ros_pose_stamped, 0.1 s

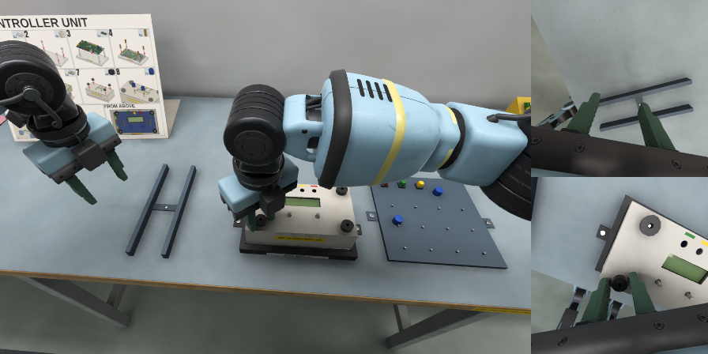R 437 31 891, 0 0 -100, 61 -79 0, 29. L 471 319 917, -1 0 -100, 88 -48 -1, 55. Base. Head 4 50. Camera 196 5 1292, 64 5 -77, 7 -100 0
right_pose: {position: {x: 0.4368, y: 0.0313, z: 0.8907}, orientation: {x: 0.946, y: 0.324, z: 0.000, w: 0.001}}
right_gripper: {position: 0.0285}
left_pose: {position: {x: 0.4707, y: 0.3191, z: 0.9172}, orientation: {x: -0.861, y: -0.508, z: 0.004, w: 0.004}}
left_gripper: {position: 0.0552}
base: {forward: 0.0000, left: 0.0000, turn_left: 0.000}
head: {pan: 0.071, tilt: 0.871}

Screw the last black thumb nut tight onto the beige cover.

right_pose: {position: {x: 0.4369, y: 0.0313, z: 0.8907}, orientation: {x: 0.844, y: 0.536, z: -0.004, w: 0.000}}
left_pose: {position: {x: 0.4703, y: 0.3193, z: 0.9169}, orientation: {x: -0.862, y: -0.507, z: 0.003, w: 0.004}}
base: {forward: 0.0002, left: 0.0001, turn_left: 0.000}
